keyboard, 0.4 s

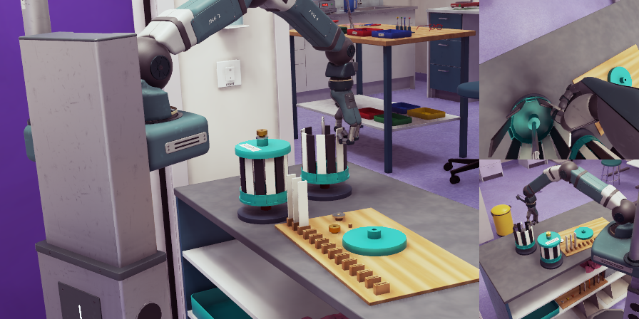R 235 454 1923, -38 80 47, 50 60 -62, 0, tips 20 51 119, 22 58 98, 4 61 103. Base. Camera 628, -2 25 97, 100 6 0

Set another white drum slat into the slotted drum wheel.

> a4 f10 e2
